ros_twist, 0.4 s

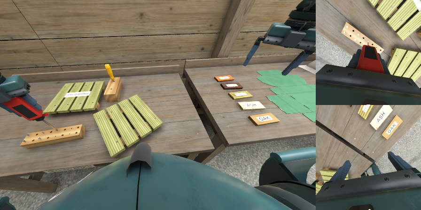R 421 -443 317, 1 1 -100, -64 -77 -1, 110. L 422 441 200, 2 1 -100, 47 -88 0, 42. Base. Camera 108 -9 503, 67 -8 -73, -12 -99 0

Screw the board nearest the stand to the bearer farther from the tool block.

right_twist: {linear: {x: 0.000, y: 0.000, z: 0.000}, angular: {x: 0.00, y: 0.00, z: 0.00}}
right_gripper: {position: 0.110}
left_twist: {linear: {x: 0.000, y: 0.000, z: -0.021}, angular: {x: 0.00, y: 0.00, z: 0.00}}
left_gripper: {position: 0.032}
cmd_vel: {linear: {x: 0.000, y: 0.000}, angular: {z: 0.000}}
